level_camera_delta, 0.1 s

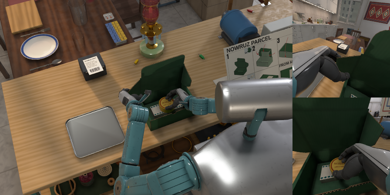R 54 1288 999, -67 74 9, 13 -1 99, 40, tips 15 19 124, 21 75 125, 4 74 125. L -96 1193 979, 34 62 71, 90 0 -44, 41, tips 15 -20 124, 21 -74 125, 4 -77 126. Base. Camera 1367, -3 78 63, 100 4 0

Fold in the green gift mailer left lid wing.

R501506500498500499502t500499501i500500500m498504502 L533499487500500500498t500500500i500500500m500504500 B500500500
